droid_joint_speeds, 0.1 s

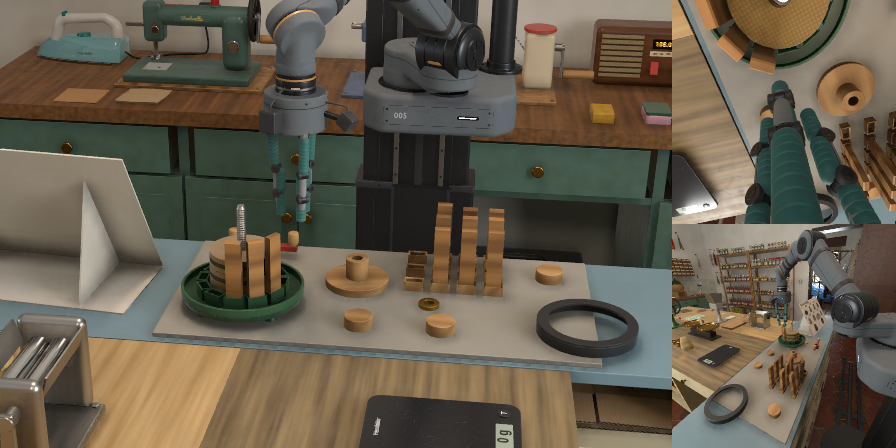R joints -25 57 40 78 -20 72 9, 573 -166 196, 1 0 -100, -87 -49 -1, 32. Torso joints 855. Camera 2239 97 894, -91 -11 -40, -12 99 1

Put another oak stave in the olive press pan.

[-0.63, 0.41, -0.38, 0.73, 0.14, -0.43, 0.36, 0.75, 0.000]
